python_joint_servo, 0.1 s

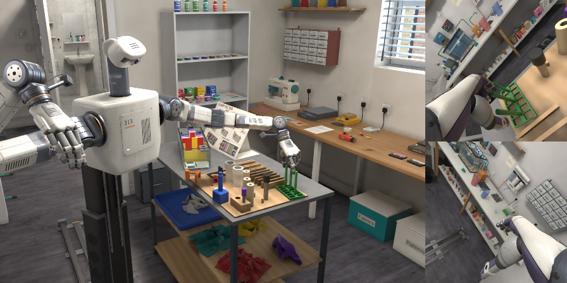R joints 132 96 -75 123 -79 107 -151, 320 -421 525, 0 0 -100, 100 0 0, 96, tips 15 -12 123, 21 106 124, 4 106 125, -13 107 122, -28 104 102. L joints -2 69 10 57 103 -68 -79, 427 686 133, 6 9 -99, -83 56 0, 48, tips 15 -4 125, 16 -89 126, 7 -44 74, -10 -40 66, -21 -39 60. Torso joints 834. Base. Camera 1133 -932 869, -55 77 -33, 81 58 -1
right.servo_j([2.311, 1.678, -1.313, 2.153, -1.380, 1.869, -2.638])
right.gripper.move(0.096)
right.move_thumb(0.015, -0.012, 0.123)
right.move_index(0.021, 0.106, 0.124)
right.move_middle(0.004, 0.106, 0.125)
right.move_ring(-0.013, 0.107, 0.122)
right.move_little(-0.028, 0.104, 0.102)
left.servo_j([-0.039, 1.201, 0.182, 0.994, 1.789, -1.188, -1.378])
left.gripper.move(0.048)
left.move_thumb(0.015, -0.004, 0.125)
left.move_index(0.016, -0.089, 0.126)
left.move_middle(0.007, -0.044, 0.074)
left.move_ring(-0.010, -0.040, 0.066)
left.move_little(-0.021, -0.039, 0.060)
torso.move(0.834)
base.move(0.000, 0.000, 0.000)

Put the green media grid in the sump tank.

left.servo_j([-0.041, 1.202, 0.184, 0.995, 1.790, -1.188, -1.377])
left.gripper.move(0.043)
left.move_thumb(0.015, -0.007, 0.125)
left.move_index(0.016, -0.084, 0.126)
left.move_ring(-0.010, -0.040, 0.067)
